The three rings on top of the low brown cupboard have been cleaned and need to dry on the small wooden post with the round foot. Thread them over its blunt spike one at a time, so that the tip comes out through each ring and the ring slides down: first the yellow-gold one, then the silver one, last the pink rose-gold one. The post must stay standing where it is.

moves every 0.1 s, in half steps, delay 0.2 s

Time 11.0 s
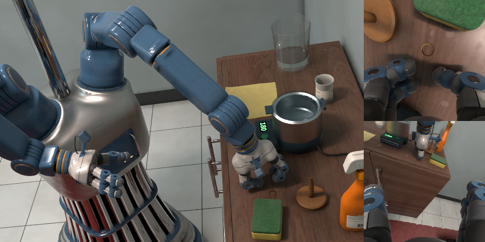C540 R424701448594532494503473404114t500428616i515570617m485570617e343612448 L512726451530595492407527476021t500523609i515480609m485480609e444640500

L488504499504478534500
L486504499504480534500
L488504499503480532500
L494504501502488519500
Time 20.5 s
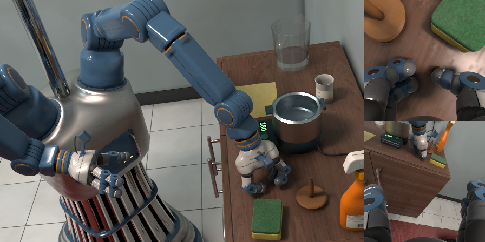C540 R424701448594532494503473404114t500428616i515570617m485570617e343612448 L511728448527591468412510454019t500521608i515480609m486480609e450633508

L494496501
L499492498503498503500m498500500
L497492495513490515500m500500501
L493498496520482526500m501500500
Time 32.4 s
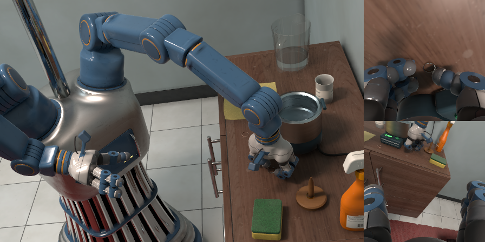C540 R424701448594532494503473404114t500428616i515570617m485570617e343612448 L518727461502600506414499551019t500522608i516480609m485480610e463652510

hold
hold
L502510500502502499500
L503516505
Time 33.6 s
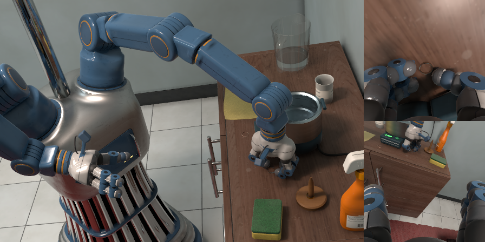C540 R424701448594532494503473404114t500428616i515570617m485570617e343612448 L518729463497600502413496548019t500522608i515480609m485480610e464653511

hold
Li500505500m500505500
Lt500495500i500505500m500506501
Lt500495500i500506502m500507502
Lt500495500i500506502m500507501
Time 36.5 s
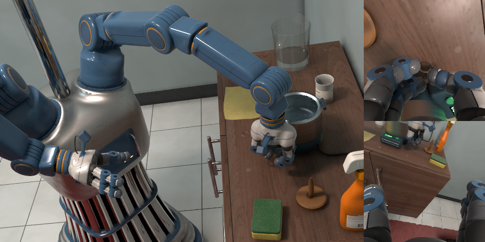C540 R424701448594532494503473404114t500428616i515570617m485570617e343612448 L520715460501600498406502535004t500516608i516485612m485492609e462646511

L528474451472436487500
L528478451469436490500
L528480451469436492500
L528480451466438496500
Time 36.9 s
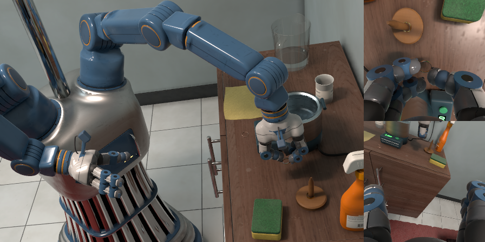C540 R424701448594532494503473404114t500428616i515570617m485570617e343612448 L526708450516597482402514485004t500516608i516485612m485492609e460644510

L528484453464442497500
L524496461467450498500i498507495
L518506469475462500500
L509516482485480501500
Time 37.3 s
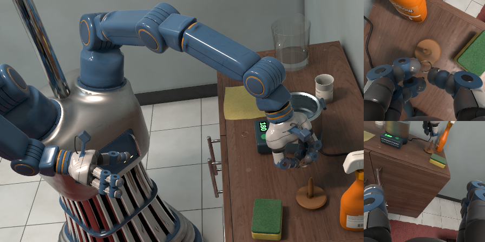C540 R424701448594532494503473404114t500428616i515570617m485570617e343612448 L533704441531590468420506440004t500516608i516485612m485492609e458645508

L504522493
L500518498
L499512498
hold
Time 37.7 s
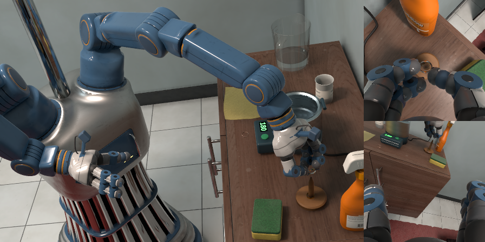C540 R424701448594532494503473404114t500428616i515570617m485570617e343612448 L535707438535587465429500430005t500516609i515486612m485492609e458647507

hold
hold
L500510500
L498518500
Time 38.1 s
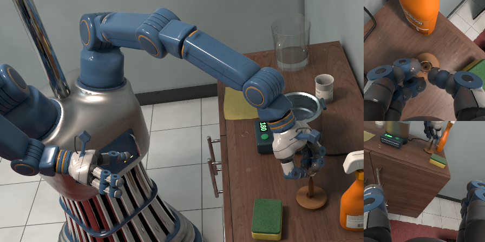C540 R424701448594532494503473404114t500428616i515570617m485570617e343612448 L534707438535587465429500430005t500516609i515486612m485492609e458647507

L498522500
L499524498
L499522498
L499518498
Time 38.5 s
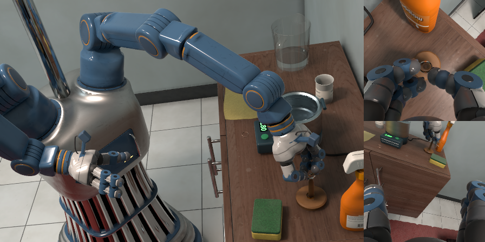C540 R424701448594532494503473404114t500428616i515570617m485570617e343612448 L534711438535587465429500430005t500516609i515486612m485492609e458648507

L500514498
L500512498
hold
hold
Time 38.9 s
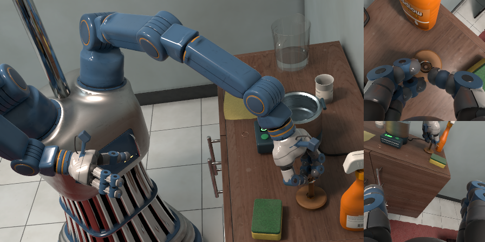C540 R424701448594532494503473404114t500428616i515570617m485570617e343612448 L534714438535587465429500430005t500516609i515486612m485492609e459649507

hold
Lt500499499i500504498
Lt500499500i500501500
Lt500501500i500499499m500498498
Lt500502500i500497499m500497499
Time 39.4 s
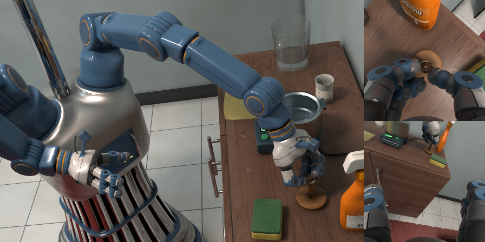C540 R424701448594532494503473404114t500428616i515570617m485570617e343612448 L534714438535587465429500430005t500516609i515486612m485492609e459649507

Lt500503500i500496499m500496499
Lt500506500i500494499m500491501
Li500495499m500491501
Lt500503499m500492501
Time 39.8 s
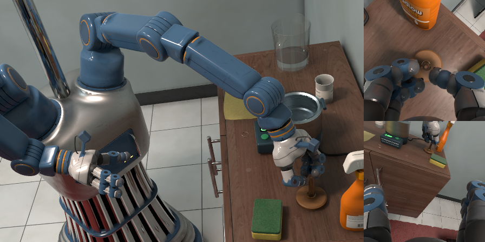C540 R424701448594532494503473404114t500428616i515570617m485570617e343612448 L534714438535587465429500430011t500519609i515483611m485488608e459649507

hold
hold
hold
Li500500499
hold
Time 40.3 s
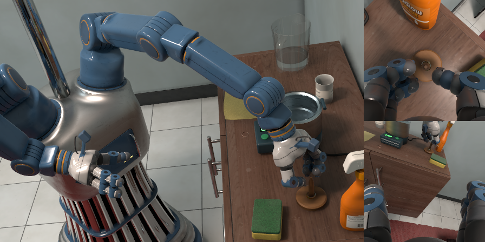C540 R424701448594532494503473404114t500428616i515570617m485570617e343612448 L534714438535587465429500430019t500522608i515480609m485480609e459649507

hold
L499488498
L498468500
L490450506507510498500
L482444516514524493500
L468458531523542491500
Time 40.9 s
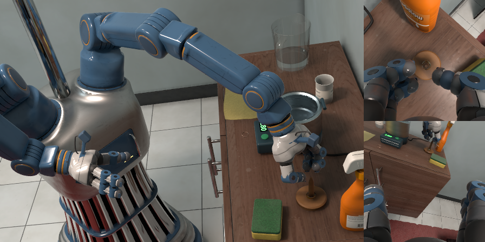C540 R424701448594532494503473404114t500428616i515570617m485570617e343612448 L533707439535587465426502432019t500522608i515480609m485480609e457645508

L454478544531558489500
L450494552536566488500
L448500551535568490500
L450502552533568492500
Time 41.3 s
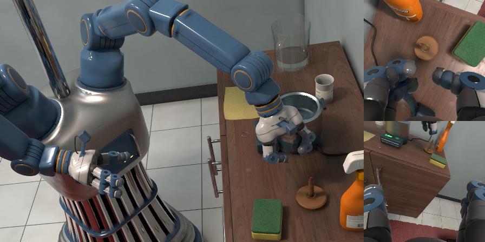C540 R424701448594532494503473404114t500428616i515570617m485570617e343612448 L524701448529591471407520469019t500522608i515480609m485480609e453630513

L453504550531570493500
L456504553530570495500
L459504556530570497500
L465502559527570498500
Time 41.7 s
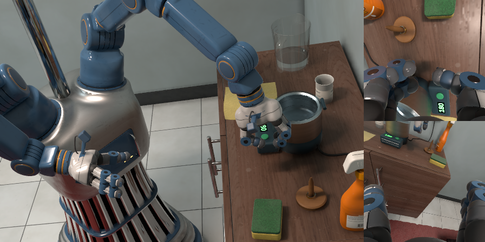C540 R424701448594532494503473404114t500428616i515570617m485570617e343612448 L514701460522596480407527526019t500522608i515480609m485480609e451619521

L471502561527572500500
L474502564524572502500
L478504565524572504500
L480504565521572505500
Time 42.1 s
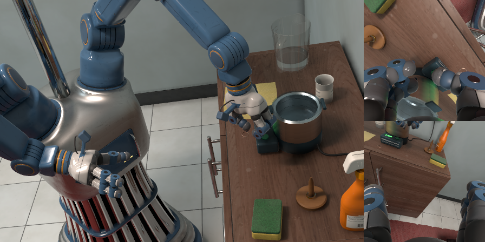C540 R424701448594532494503473404114t500428616i515570617m485570617e343612448 L507700474514598490437517575019t500522608i515480609m485480609e452613531

L479506567520572509500
L481514567518572511500
L482530564516570510500
L486564550512556509500
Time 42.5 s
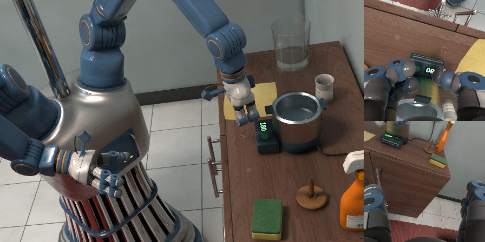C540 R424701448594532494503473404114t500428616i515570617m485570617e343612448 L502702490505600499487501599019t500522608i515480609m485480609e455610540

L490590533509538506500
L497592514505518503500e526534478
L500578502
L499554498500500500500
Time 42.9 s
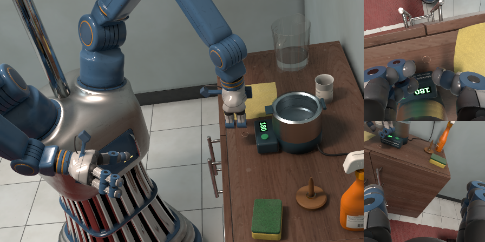C540 R424701448594532494503473404114t500428616i515570617m485570617e343612448 L500720498501600505518494598019t500522608i515480609m485480609e460615539

L499534498
L500518498
hold
hold
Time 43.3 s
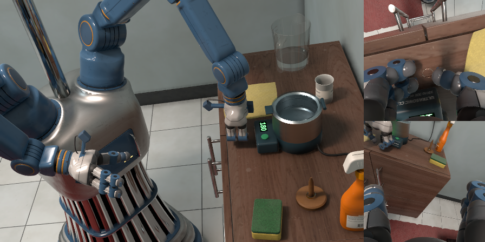C540 R424701448594532494503473404114t500428616i515570617m485570617e343612448 L500727498501600505518495598019t500522608i515480609m485480609e462619536

hold
hold
L504510499
L508516502
L506516501
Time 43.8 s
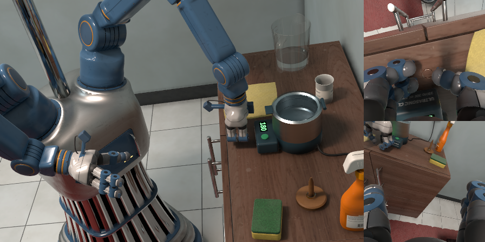C540 R424701448594532494503473404114t500428616i515570617m485570617e343612448 L500727498501600505518495598019t500522608i515480609m485480609e463619536

L502512499
L499510498
hold
hold
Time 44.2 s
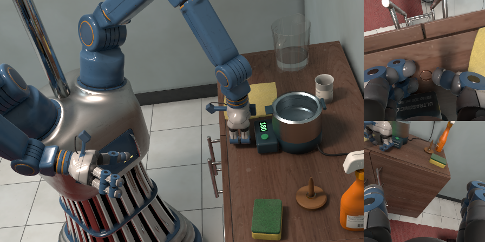C540 R424701448594532494503473404114t500428616i515570617m485570617e343612448 L501730499501600505518495598019t500522608i515480609m485480609e464620536

hold
L500506498t500495500i500504500m500504500
hold
Li500504500m500504500
L499508498t500495500i500505500m500505500
Lt500496500m500505501
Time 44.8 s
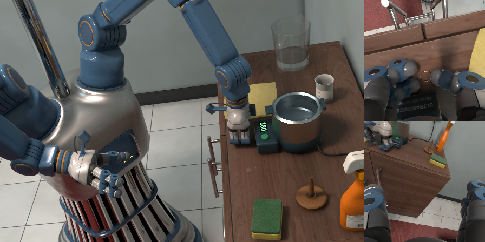C540 R424701448594532494503473404114t500428616i515570617m485570617e343612448 L501730499501600505518495598013t500518608i515482609m485483609e464621536

Lt500499500i500505501m500502501
Lt500501500i500506503m500499500
L500510498i500506502m500499499
Li500506501
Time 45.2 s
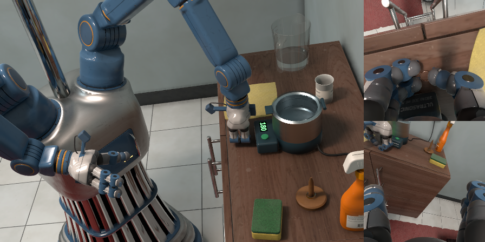C540 R424701448594532494503473404114t500428616i515570617m485570617e343612448 L501729499501600505518495598008t500517608i515487610m485485610e464620536

Lt500499500i500499500m500501500
L500508502t500498499i500499499m500503499
Lt500497498
hold
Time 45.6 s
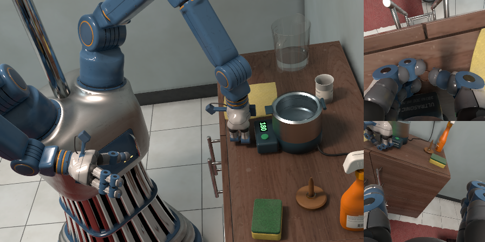C540 R424701448594532494503473404114t500428616i515570617m485570617e343612448 L501730498501600505518495598006t500517608i515492610m485485610e464621536

hold
hold
hold
L500492498
L500482500
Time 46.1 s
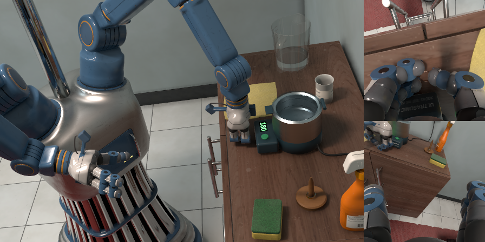C540 R424701448594532494503473404114t500428616i515570617m485570617e343612448 L501730498501600505518495598006t500516608i515491609m484485610e464620536

L497474497
L490466498
L486452497t500498499m501504497
L483436494500498500500
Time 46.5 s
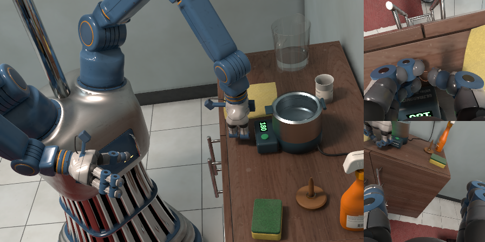C540 R424701448594532494503473404114t500428616i515570617m485570617e343612448 L500723499501600505518495598006t500516607i515491609m484484610e461617538

L482426481497484497500
L486424464495468495500
L497446444491450494500
L507472428486436490500
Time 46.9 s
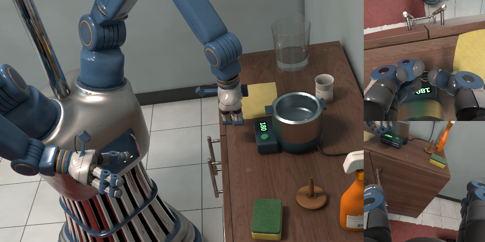C540 R424701448594532494503473404114t500428616i515570617m485570617e343612448 L497707495503600503505497600006t500516608i515491609m485485610e455609542

L513490423484430490500
L515496423481430493500
L517500424479430495500
L521500425479430495500
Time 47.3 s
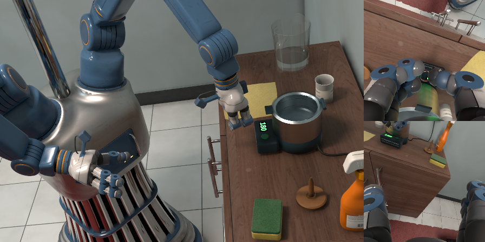C540 R424701448594532494503473404114t500428616i515570617m485570617e343612448 L499703479510599494455510589006t500516608i515491609m485485610e451610533

L524500428478430497500
L529500431476430498500
L539500435473430500500
L546498437472432503500
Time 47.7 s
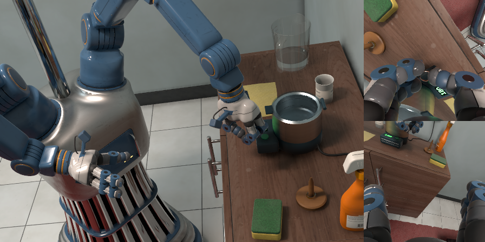C540 R424701448594532494503473404114t500428616i515570617m485570617e343612448 L505702463519597484417524550006t500516608i515491609m485485610e449615523

L552498441472434505500
L559500444470434505500
L562500447468434506500
L564498448467434508500
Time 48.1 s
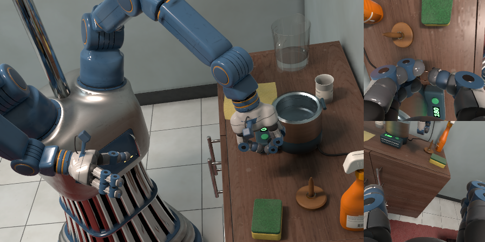C540 R424701448594532494503473404114t500428616i515570617m485570617e343612448 L517701451526593475404526495006t500516608i515491609m485485610e450624515

L565500446467436510500
L562504449466438512500
L554512456469448511500
L544518465475460508500
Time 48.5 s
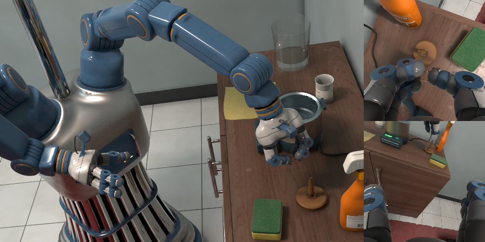C540 R424701448594532494503473404114t500428616i515570617m485570617e343612448 L531700440533588467417511445006t500516608i515491609m485485610e456640508

L523524481486478505500
L508526494
L500520498
L499512498
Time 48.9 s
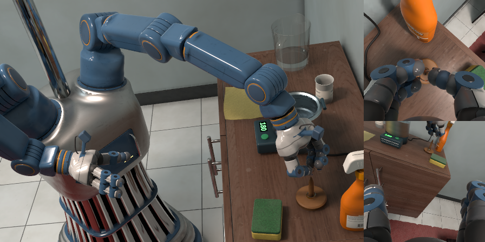C540 R424701448594532494503473404114t500428616i515570617m485570617e343612448 L537704435536586463429500430006t500516608i515491609m485485610e460651507

hold
L500504498
hold
hold
L499510498
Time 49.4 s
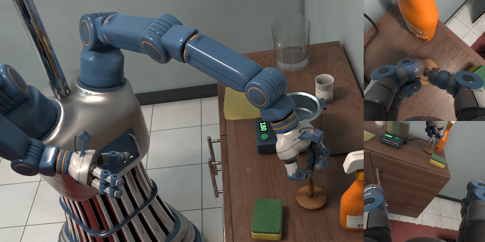C540 R424701448594532494503473404114t500428616i515570617m485570617e343612448 L537706435537585463429500430006t500516608i515491609m485485610e460651507

L499516498
L499518498
L500520498
L500520498
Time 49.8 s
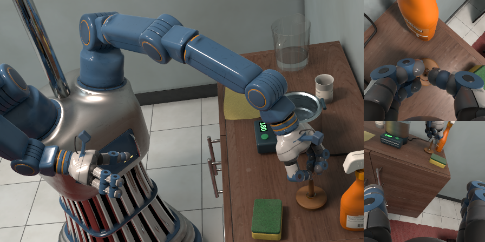C540 R424701448594532494503473404114t500428616i515570617m485570617e343612448 L536708435537585463429500430006t500516608i515491609m485485610e459652507

L500518498
L499516498
L499512498
hold
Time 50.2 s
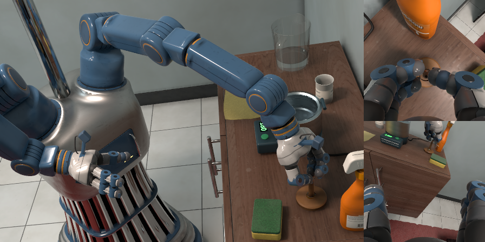C540 R424701448594532494503473404114t500428616i515570617m485570617e343612448 L537711436537585463429500430006t500516608i515491609m485485610e460653506

hold
hold
Lt500499500m500502499
Lt500501500m500501500
Li500498499m500499500
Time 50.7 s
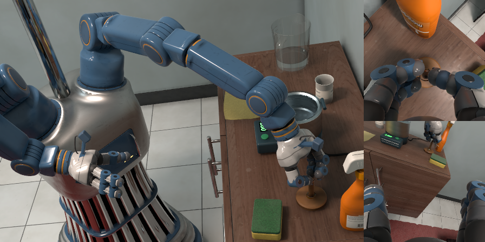C540 R424701448594532494503473404114t500428616i515570617m485570617e343612448 L537712436537585463429500430006t500516608i515491609m485485610e460653506

Lt500502500i500497499m500498500
Lt500504500i500493499m500496500
Lt500504500i500491500m500495500
Li500492501
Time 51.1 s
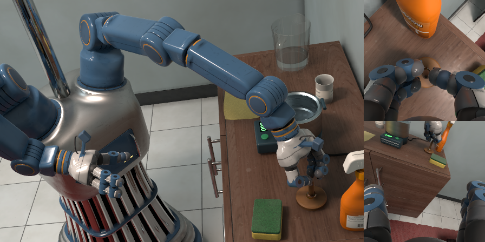C540 R424701448594532494503473404114t500428616i515570617m485570617e343612448 L537712436537585463429500430010t500518608i515489608m485483610e460653506

Lt500502500i500494501m500498500
hold
hold
hold
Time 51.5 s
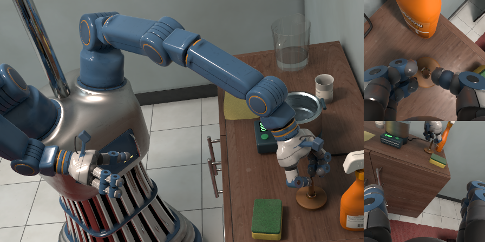C540 R424701448594532494503473404114t500428616i515570617m485570617e343612448 L537712436537585463429500430019t500521608i515481609m485480610e460653506

hold
L499490496
L499476498498500500500
L495460505497500497500
L487450511495500495500
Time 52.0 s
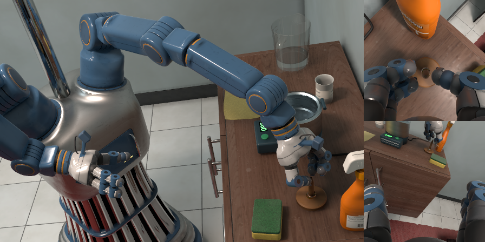C540 R424701448594532494503473404114t500428616i515570617m485570617e343612448 L537709435537585462429500430019t500521608i515480609m485480610e459651507

L476454521490500489500
L468468529487500486500
L462474536485500484500
L454476546482498481500
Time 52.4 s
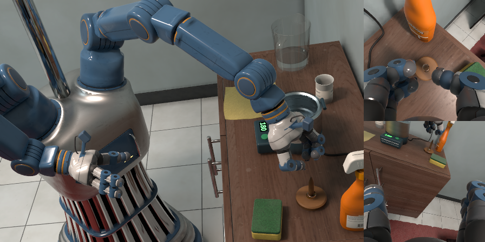C540 R424701448594532494503473404114t500428616i515570617m485570617e343612448 L532699440543579456429500430019t500521608i515480609m485480610e453631511

L446476553479498478500
L449480547480500481500
L460486537485500484500
L476494523490500489500
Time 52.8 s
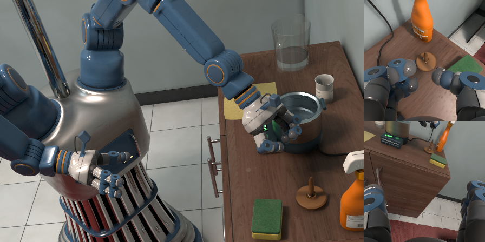C540 R424701448594532494503473404114t500428616i515570617m485570617e343612448 L521693451554564445429500430019t500521608i515480609m485480610e447613524

L485498511493500494500
L493500504497500497500
hold
hold
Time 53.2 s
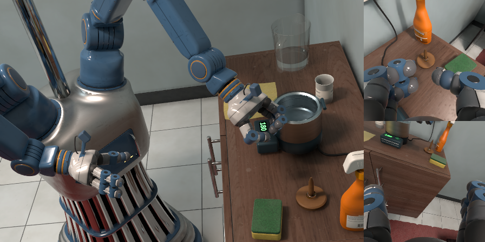C540 R424701448594532494503473404114t500428616i515570617m485570617e343612448 L517691455558557442429500429019t500521608i515480609m485480610e447609530

hold
hold
hold
hold
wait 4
